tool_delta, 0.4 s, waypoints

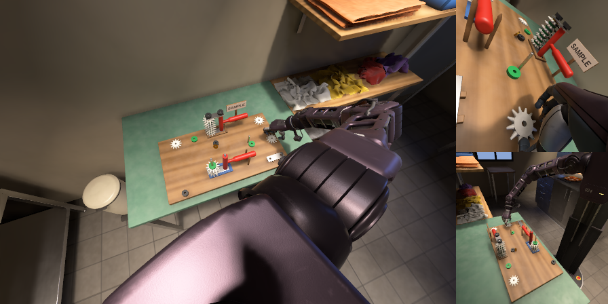R 218 669 445, 0 100 0, -91 0 42, 33, tips 12 8 92, 13 70 92, 5 37 62, -8 33 56, -18 33 50. Base. Head -39 62. Camera 712, 0 88 47, 100 0 0

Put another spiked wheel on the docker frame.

R499500523500500501500t501500500i501501500m500500499r500500499l500500500 B500500500
